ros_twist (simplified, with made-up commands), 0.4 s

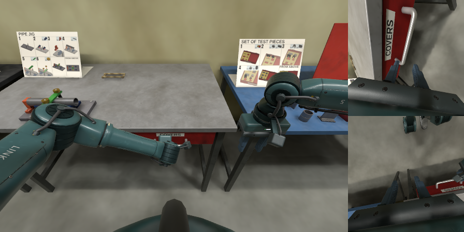R 402 -236 950, 0 0 -100, 0 100 0, 44. L 530 55 773, 64 18 -75, -76 0 -65, 36. Base. Head 0 41. Camera 113 0 1333, 75 0 -66, 0 -100 0

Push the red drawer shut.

right_twist: {linear: {x: 0.000, y: 0.000, z: 0.000}, angular: {x: 0.00, y: 0.00, z: 0.00}}
right_gripper: {position: 0.044}
left_twist: {linear: {x: -0.123, y: -0.015, z: 0.087}, angular: {x: 0.00, y: 0.00, z: 0.00}}
left_gripper: {position: 0.036}
cmd_vel: {linear: {x: 0.000, y: 0.000}, angular: {z: 0.000}}
head: {pan: 0.00, tilt: 0.00}
